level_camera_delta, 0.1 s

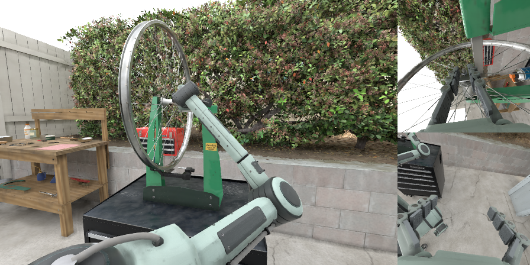R 320 9 -230, 29 61 74, 93 1 -37, 116. L -56 -55 709, -8 0 100, 0 100 0, 21. Camera 1193, 0 11 99, 100 0 0

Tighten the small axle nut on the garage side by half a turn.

R500500500 L499500508500500500500
